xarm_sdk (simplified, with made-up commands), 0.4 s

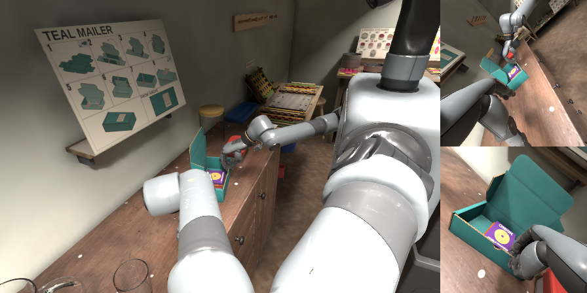R 491 -197 55, 8 2 -100, 97 24 9, 0, tips 17 43 121, 24 56 123, 6 57 123, -14 57 121. L 460 173 132, 16 -3 -99, -27 96 -8, 96, tips 17 12 122, 28 -100 125, 6 -105 125, -18 -106 121. Base. Camera 155 559 626, 39 -78 -49, -90 -43 -4
right.set_servo_cartesian([490.6, -197.1, 55.0, 175.0, -0.1, 103.9])
right.set_gripper_position(0)
right.move_thumb(17.0, 42.5, 120.7)
right.move_index(24.3, 55.8, 123.3)
right.move_middle(5.6, 56.9, 123.3)
right.move_ring(-13.5, 57.5, 120.7)
left.set_servo_cartesian([459.9, 172.6, 132.0, -175.6, 8.1, -163.6])
left.set_gripper_position(850)
left.move_thumb(16.6, 11.5, 122.3)
left.move_index(28.5, -100.2, 125.3)
left.move_middle(5.6, -105.1, 124.9)
left.move_ring(-17.9, -105.7, 121.1)
base.move(0.0, 0.0, 0.0)

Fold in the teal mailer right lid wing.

right.set_servo_cartesian([483.6, -181.4, 55.8, 175.0, 0.0, 102.1])
right.move_thumb(21.0, 64.5, 109.7)
right.move_index(23.4, 41.1, 116.9)
right.move_middle(5.6, 51.5, 121.0)
right.move_ring(-13.6, 53.8, 119.2)
left.move_thumb(16.7, 11.4, 122.4)
left.move_index(28.7, -104.4, 123.7)
left.move_middle(5.6, -105.3, 124.9)
left.move_ring(-17.5, -104.9, 121.2)
